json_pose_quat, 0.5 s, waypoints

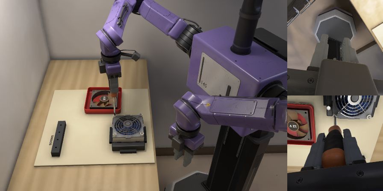R 426 -225 225, -2 1 -100, 24 97 0, 30. L 370 155 184, 0 0 -100, 24 -97 0, 26. Camera 793 625 948, -39 -66 -64, -87 49 2
{"right": {"position": [0.426, -0.225, 0.225], "rotation": [0.010, -0.123, -0.992, -0.002], "gripper": 0.030}, "left": {"position": [0.370, 0.155, 0.184], "rotation": [0.000, 0.993, 0.120, 0.001], "gripper": 0.026}}

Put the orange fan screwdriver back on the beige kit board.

{"right": {"position": [0.427, -0.225, 0.239], "rotation": [0.011, -0.159, -0.987, -0.003], "gripper": 0.020}, "left": {"position": [0.371, 0.155, 0.183], "rotation": [0.000, 0.993, 0.121, 0.001]}}
